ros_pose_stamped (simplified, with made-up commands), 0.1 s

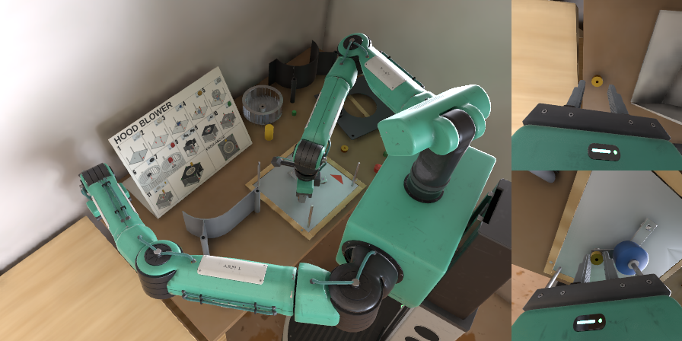R 364 -105 39, 0 0 -100, 46 -89 0, 24. L 784 280 50, 0 0 -100, -30 -95 0, 44. Base. Camera 52 632 1277, 32 -48 -81, -83 -55 0
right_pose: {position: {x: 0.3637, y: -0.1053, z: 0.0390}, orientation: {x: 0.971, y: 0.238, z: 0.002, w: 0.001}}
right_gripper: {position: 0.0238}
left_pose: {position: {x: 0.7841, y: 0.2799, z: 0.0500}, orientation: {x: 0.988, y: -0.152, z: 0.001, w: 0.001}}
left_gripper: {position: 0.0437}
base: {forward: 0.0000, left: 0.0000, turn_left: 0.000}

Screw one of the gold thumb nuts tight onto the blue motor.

right_pose: {position: {x: 0.3641, y: -0.1045, z: 0.0394}, orientation: {x: 1.000, y: 0.014, z: 0.001, w: 0.001}}
right_gripper: {position: 0.0000}
left_pose: {position: {x: 0.7841, y: 0.2801, z: 0.0500}, orientation: {x: 0.988, y: -0.152, z: 0.001, w: 0.000}}
base: {forward: -0.0001, left: -0.0001, turn_left: 0.000}
